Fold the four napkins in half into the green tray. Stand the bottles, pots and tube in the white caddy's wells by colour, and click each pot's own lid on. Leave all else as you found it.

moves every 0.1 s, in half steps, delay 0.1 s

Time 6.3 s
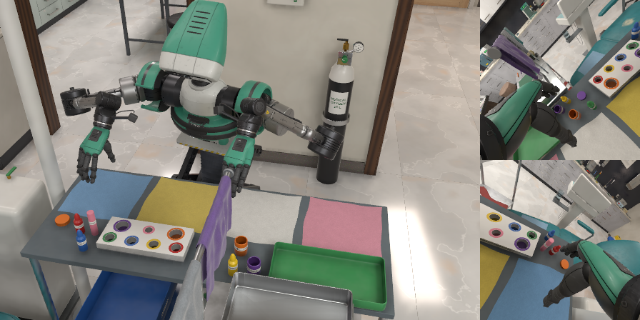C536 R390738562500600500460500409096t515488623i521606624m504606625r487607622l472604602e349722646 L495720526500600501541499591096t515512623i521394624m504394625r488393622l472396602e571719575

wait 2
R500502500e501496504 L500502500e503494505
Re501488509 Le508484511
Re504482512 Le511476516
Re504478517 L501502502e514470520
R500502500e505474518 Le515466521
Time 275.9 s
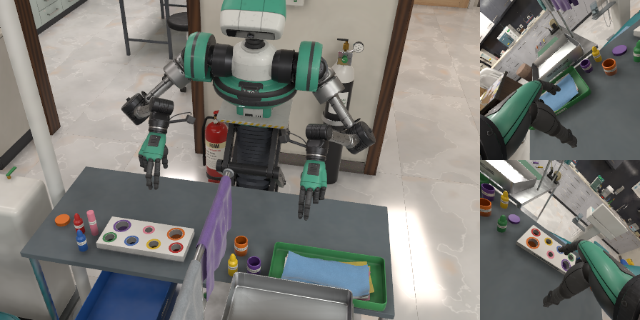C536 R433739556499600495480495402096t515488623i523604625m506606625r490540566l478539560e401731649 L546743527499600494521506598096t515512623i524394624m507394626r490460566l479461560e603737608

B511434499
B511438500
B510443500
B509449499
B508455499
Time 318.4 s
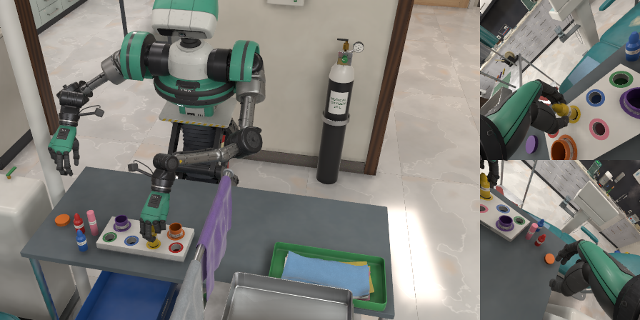C536 R363739568500600500479500402040t515519625i524574625m506575625r490540566l479539559e341727664 L434760512500600500529500596020t515473624i524437626m506438625r490457556l478458551e505730590

L501504502t502486497
L501504502
L500504500
L500504500i498511497m501504499
hold
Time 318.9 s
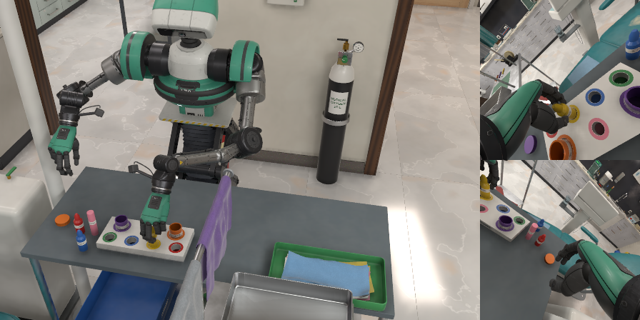C536 R363739568500600500479500402040t515519625i524574625m506575625r490540566l479539559e341727664 L434761512500600500529500596020t515473624i525437626m506438625r490457556l478458551e505730590

Lt503485496
L500500500i497511496
hold
hold
L500506500
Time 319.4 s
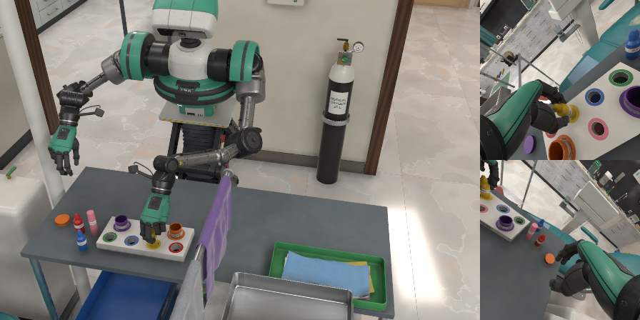C536 R363739568500600500479500402040t515519625i524574625m506575625r490540566l479539559e341727664 L434762512500600500529500596020t515473625i524437626m507439625r490457556l478458551e505730590

L501512502
L501516502
L500514500
L500510500
L500508500
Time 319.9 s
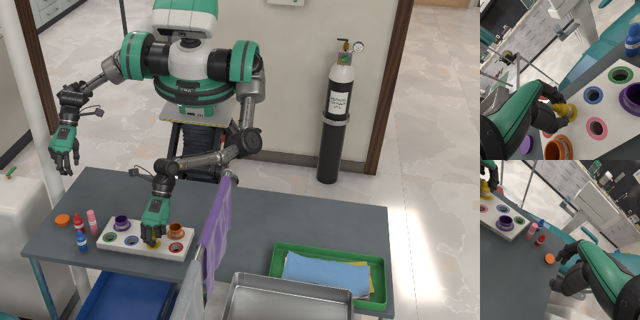C536 R363739568500600500479500402040t515519625i524574625m506575625r490540566l479539559e341727664 L434765512500600500529500596020t515473625i524437626m507439625r490457556l478458551e505731591

L500506500
L500504500
Lt502487497i498510497m499503499
Lt502488497m499502499
Lt502487497m500503499
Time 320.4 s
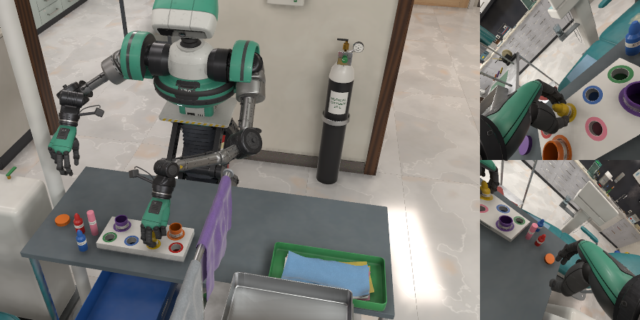C536 R363739568500600500479500402040t515519625i524574625m506575625r490540566l479539559e341727664 L434766512500600500529501596020t515473625i524437626m506439625r490457556l478458551e505732591

Lt502485497i498511497
Lt502488497i499509497
Lt501496499i500503499m500501499
Lt500501500i500499500m499500500
Lt500501500i499499500m499499500
Lt500502500i499498500m500498500
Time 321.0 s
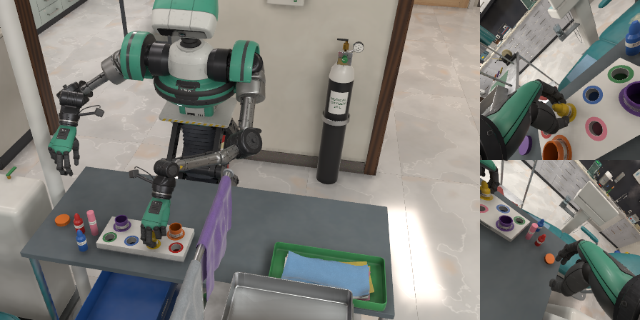C536 R363739568500600500479500402040t515519625i524574625m506575625r490540566l479539559e341727664 L434766512500600500529500596023t515475625i524435626m506438625r490457556l478458551e505732591

Lt500502500i500498500m500497500
Lt500505500i500493500m500492500r500501501l500501501
Lt500503500r500502504l501502504
Li500496499m501495500l500501503
Lt500499499r500501507l501502505
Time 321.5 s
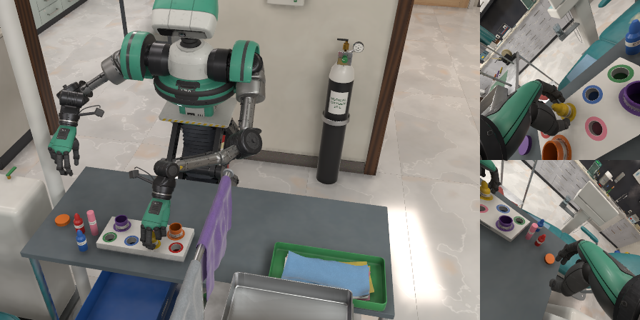C536 R363739568500600500479500402040t515519625i524574625m506575625r490540566l479539559e341727664 L434766512500600500529500596034t515479625i524429626m505431625r490459558l478459552e505732591

Lt500499500
L500492500m500499500r500500504l500500503
L500482500i500501500r500500502l500500502
L501468502
L501456502r500500501
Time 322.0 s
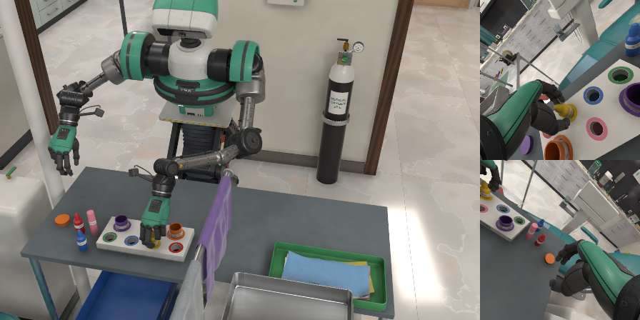C536 R363739568500600500479500402040t515519625i524574625m506575625r490540566l479539559e341727664 L434764512500600500529500596034t515478625i524429625m506429625r490460565l478461558e505731591

L500450500l501500501
L500452500
L500468500502500499500
hold
hold
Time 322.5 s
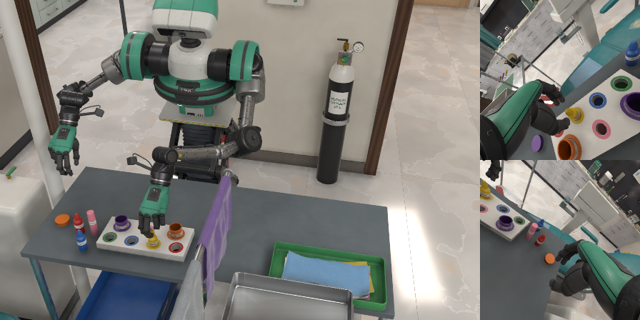C536 R363739568500600500479500402040t515519625i524574625m506575625r490540566l479539559e341727664 L434754512500600500529500596034t515478625i524429625m506428625r490460566l479461559e505728589

hold
L510492503t500501499i500499500e515498497
L522486507500502500500i500498500m500499500e525498497
L533484506t500501500
L537484508500502500500t500502500i500498500m500498500
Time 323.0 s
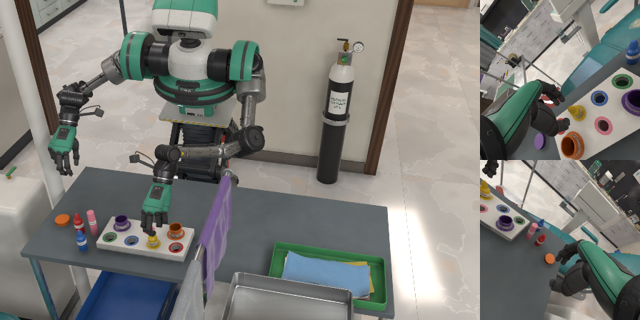C536 R363739568500600500479500402040t515519625i524574625m506575625r490540566l479539559e341727664 L437752513500600500530500596036t515479624i524428625m506428625r490460566l479461559e507728588

L545490508500504500500
L550494509t500502500m500498500
L556496510500504500500m500499500
L560496512500504500500i500499500m500499500
L564496511502506499500
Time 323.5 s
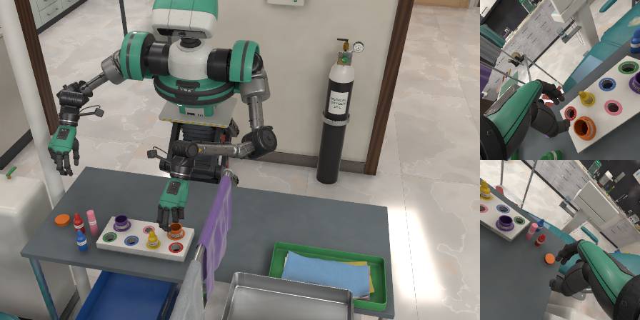C536 R363740568500600500479500402040t515519625i524574625m506575625r490540566l479539559e341727664 L450750515500600499533501595040t515481624i524426625m506426625r490460566l479461559e518730590

L564498511502506499500t500501500m500499500
L566498510
L566500510500504500500
L567502512500506500500
L566506510502506499500
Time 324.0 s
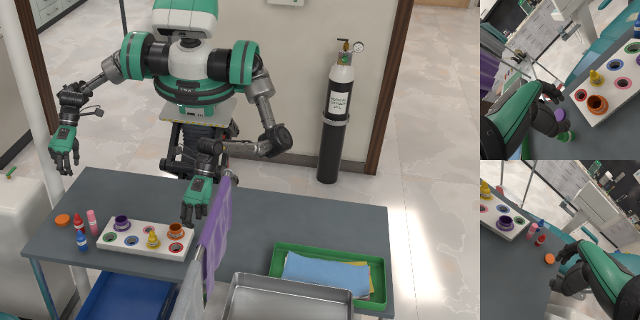C536 R363739568500600500479500402040t515519625i524574625m506575625r490540566l479539559e341727664 L467749518500600499537501593042t515482624i524425625m506425625r490460566l479461559e532732595

L562510508502506499500
L553516507
L538520505501502502500
L524524503
L512530499
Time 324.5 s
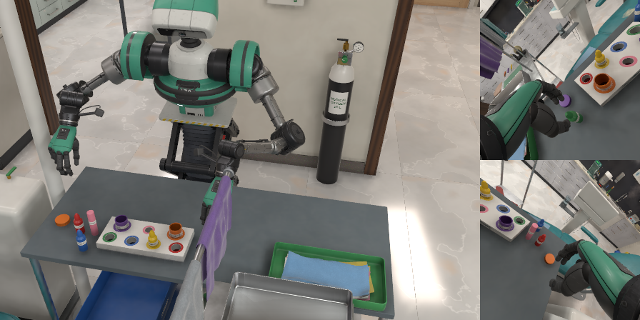C536 R363739568500600500479500402040t515519625i524574625m506575625r490540566l479539559e341727664 L481753520500600500540500592042t515482624i524425625m506425625r490460566l479461559e543733602

L504532499
L503520500
L501506502
hold
hold
L500504500
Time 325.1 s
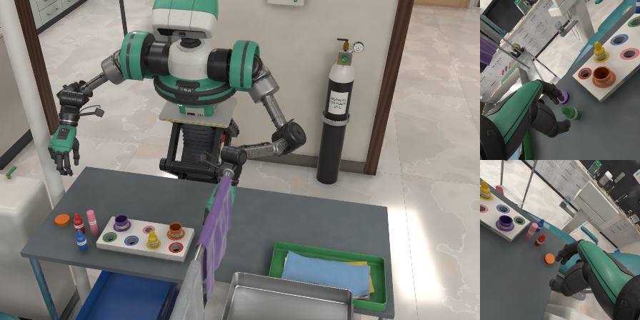C536 R363739568500600500479500402040t515519625i524574625m506575625r490540566l479539559e341727664 L482758520500600500540500592042t515482624i524425625m506425625r490460566l479461559e545735604

L500510500
L498520501
L498526501
L498530501
L500528500
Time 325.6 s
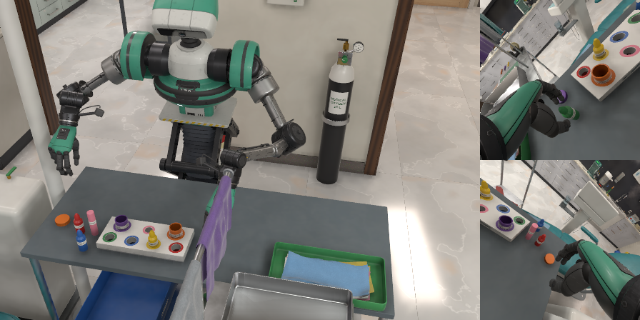C536 R363739568500600500479500402040t515519625i524574625m506575625r490540566l479539559e341727664 L482762520500600500540500592042t515482624i524425625m506425625r490460566l479461559e545736605

L500522500
L500514500
L500508500
hold
hold
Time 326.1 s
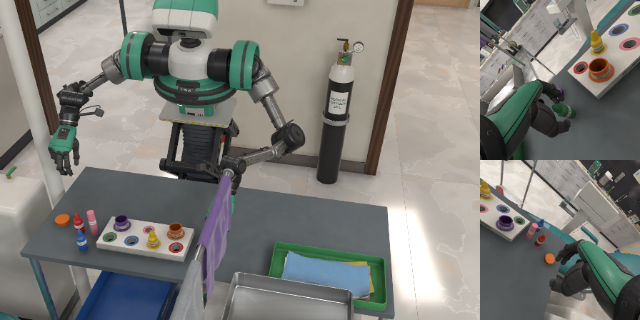C536 R363739568500600500479500402040t515519625i524574625m506575625r490540566l479539559e341727664 L481767520500600500540500592042t515482624i524425625m506425625r490460566l479461559e544737606

Lt500497500i500502500m500503500
Lt500495500i500504500m500505500
Lm500505500
Lt500496500i500504500m500505500
Lt500497500i500504500m500505500
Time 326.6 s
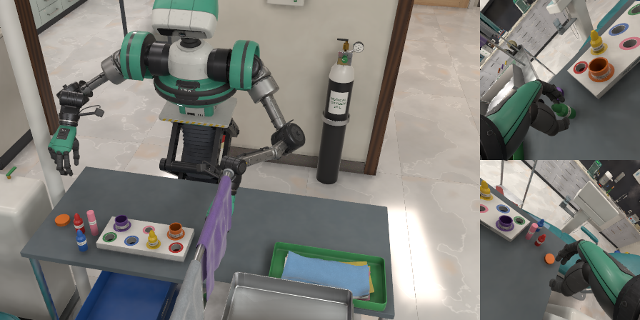C536 R363739568500600500479500402040t515519625i524574625m506575625r490540566l479539559e341727664 L481767520500600500540500592033t515477624i524429625m506430625r490460566l479461559e544737606

Lt500497500i500504500m500505500
Lt500497500i500504500m500505500
Lt500496500i500504500m500505500
Lt500496500i500504500m500505500
Lt500501500i500504500m500500499
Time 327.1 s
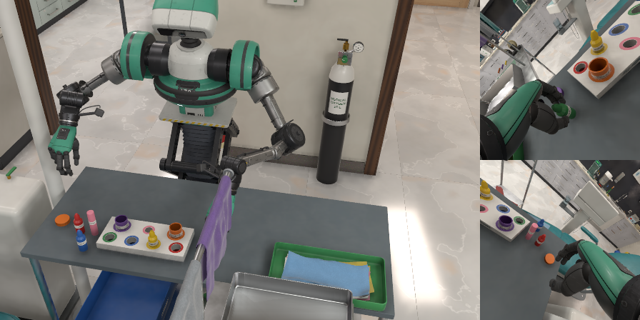C536 R363739568500600500479500402040t515519625i524574625m506575625r490540566l479539559e341727664 L481767520500600500540500592023t515474624i524435625m506436626r490460566l479461559e544737606

Lt500495499i499501500m500502499
Lt501489497i499502499m500505498r500500497l500500498
Lt501488497
Lt501490498i500504499r500500497l501500497
Li499505499m499506498r500500497
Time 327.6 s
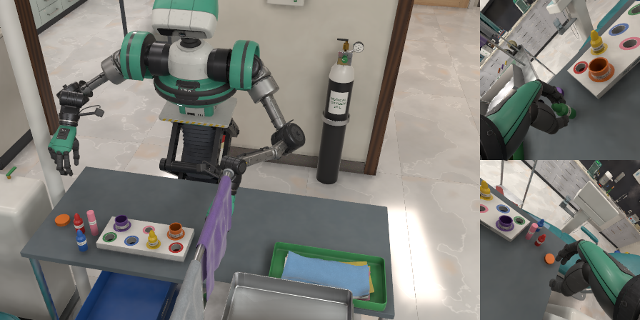C536 R363739568500600500479500402040t515519625i524574625m506575625r490540566l479539559e341727664 L482767520500600500540500592021t515472624i524435625m507437625r490460564l479461558e544737606

Lt500490498r500500497l501499498
Lr500500497l500500498
hold
Lr500499497l500500498
L500496500
L500486500
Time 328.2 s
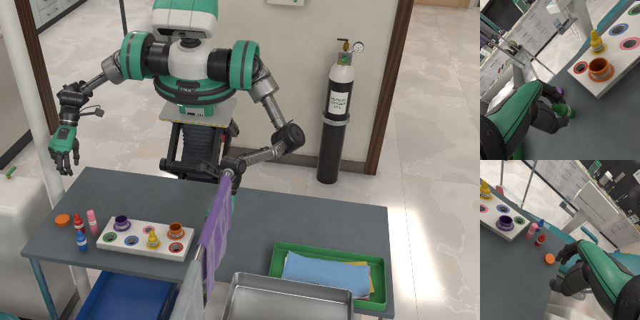C536 R363739568500600500479500402040t515519625i524574625m506575625r490540566l479539559e341727664 L481767520500600500540500592021t515473624i523436625m506437625r490460559l479461554e544737606

L500474500r500499498l500499498
L498466501
L497464502500502500500
L490462502500504500500r499499499l500499499
L479462505500504500500e495486482
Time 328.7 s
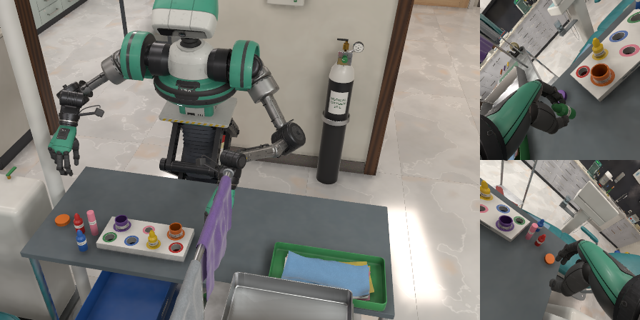C536 R363739568500600500479500402040t515519625i524574625m506575625r490540566l479539559e341727664 L481761520500600500540500591021t515472624i523436625m506437625r490458557l478459551e544736605

L465462510500506500500
L456464511502508499500
L449468511500510500500
L449476511500510500500
L445482512500512500500
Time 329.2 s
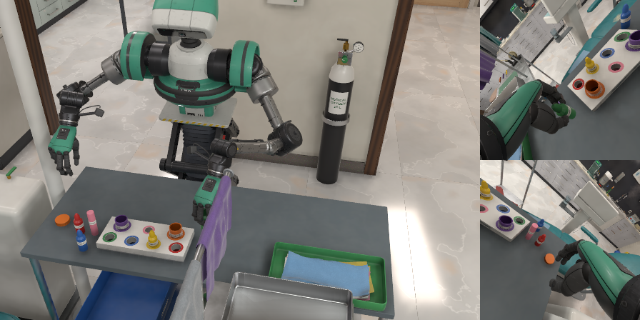C536 R363739568500600500479500402040t515519625i524574625m506575625r490540566l479539559e341727664 L472752523500600500546500589021t515472624i523436625m506437625r490458556l478458551e540733599

L439484514500512500500
L433486513500512500500
L432488514500512500500
L429492513500512500500
L428496512500514500500
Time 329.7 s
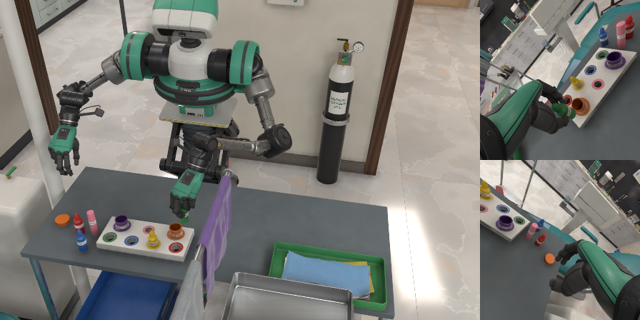C536 R363739568500600500479500402040t515519625i524574625m506575625r490540566l479539559e341727664 L457748525500600500555500584021t515472624i523436625m506437625r490458556l478458551e530732594

L426498510498514501500t499490497r500499500
L426500510498514501500
L426502510500514500500
L427500507500514500500
L429502503498516501500t500489497i500505498
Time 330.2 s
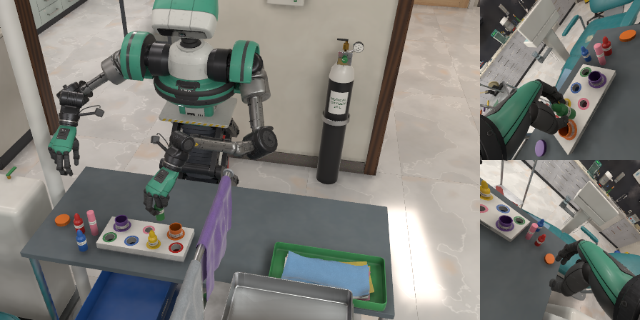C536 R363739568500600500479500402040t515519625i524574625m506575625r490540566l479539559e341727664 L436748528500600500565500576021t514472624i523436625m506437625r490457556l478458551e517731591

L432502501498516501500t500488497i500506498m500506498
L436504499500516500500t501486496m500507497
L437502493501514502500
L439506489500516503500
L442510484498516501500t501486497
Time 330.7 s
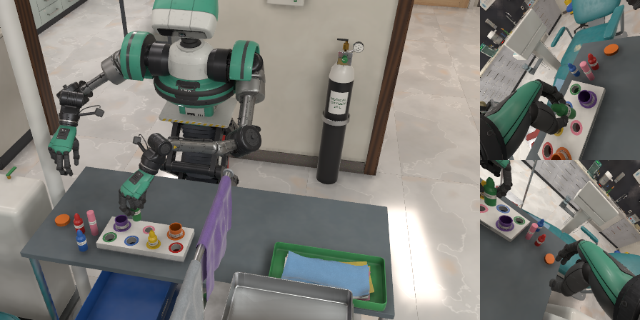C536 R363739568500600500479500402040t515519625i524574625m506575625r490540566l479539559e341727664 L418748528500600501575499566020t514472624i524436625m506437625r490457556l478458551e503727588

L446512479498516501500
L449512480498514501500
L455516481498512501500e456462497
L462516480498510501500e462458495
L472520481498508501500e468462496
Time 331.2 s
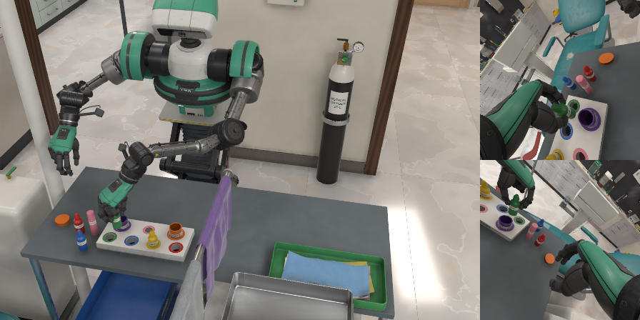C536 R363739568500600500479500402040t515519625i524574625m506575625r490540566l479539559e341727664 L404752523500600501584500555020t514472624i524436625m506437625r490457556l478458551e489718587

L479524483500508500500e467466501
L488526489e478480503
L495524496t502486496i499506498e494498502
L500516500e503504500
hold
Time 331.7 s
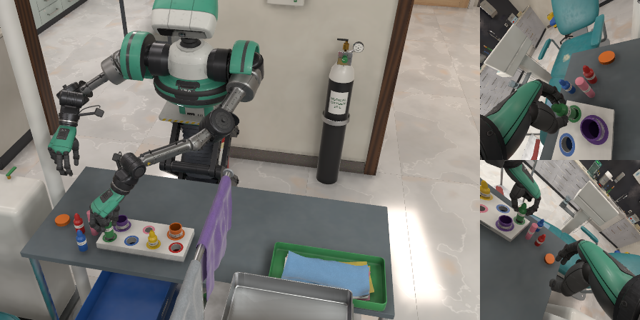C536 R363740568500600500479500402040t515519625i524574625m506575625r490540566l479539559e341727664 L399758520500600500587499550020t514472624i524436625m506437625r490457556l478458551e482711587

L502498499498500501500
hold
hold
L498500501
L498502501
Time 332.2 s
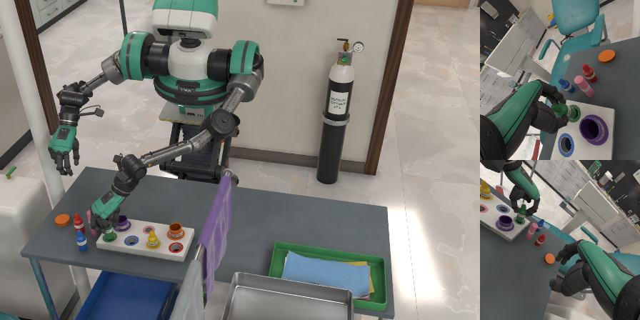C536 R363739568500600500479500402040t515519625i524574625m506575625r490540566l479539559e341727664 L399759520500600500587500550020t514472624i524436625m506437625r490457556l478458551e483712587

L500502503e503496498
L500502503e505492497
L500502500e502492496
L502506499e500496497
L502506499e502498499
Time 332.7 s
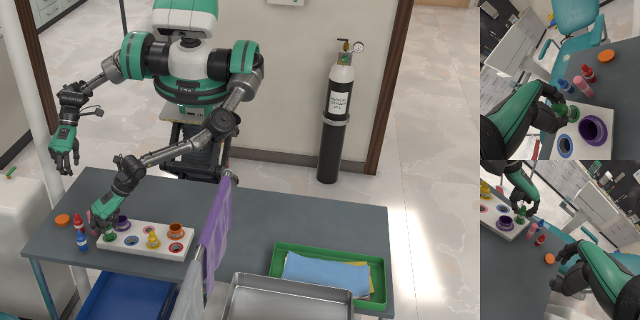C536 R363740568500600500479500402040t515519625i524574625m506575625r490540566l479539559e341727664 L399760520500600500587500550020t514472624i524436625m506437625r490457556l478458551e483710587

L500504500e502496499
Le502496499
L501502502
L500502500
hold
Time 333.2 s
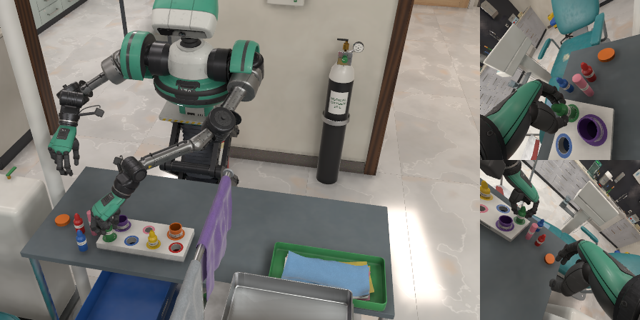C536 R363739568500600500479500402040t515519625i524574625m506575625r490540566l479539559e341727664 L399761520500600500587500550020t514472624i524436625m506437625r490457556l478458551e483710586

hold
hold
L501506502
L501512502e502498499
L500516500e500494497
L500512500t503486496i498507498
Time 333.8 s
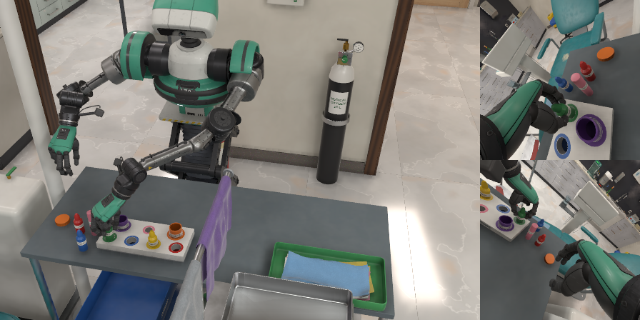C536 R363739568500600500479500402040t515519625i524574625m506575625r490540566l479539559e341727664 L399763520500600500587500550020t514472624i524436625m506437625r490457556l478458551e483710586

L500512500
L500508500
Lt501488497i499506498m500506498e499494498
L501504502t500491498i499505499m500504499
hold
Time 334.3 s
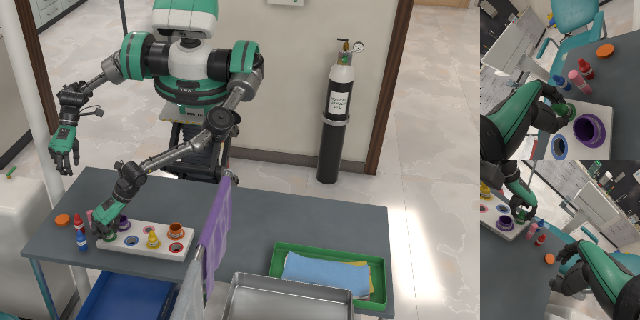C536 R363739568500600500479500402040t515519625i524574625m506575625r490540566l479539559e341727664 L399766520500600500587500550020t516472624i523436625m506438625r490457556l478458551e483709586

hold
Lt500495499i500503499m500503499
Lt501500500i500500499m500501500
Lt500501500i500499500m500499500
Lt500501500i500498500m500498500
Lt500502500i500498500m500497500
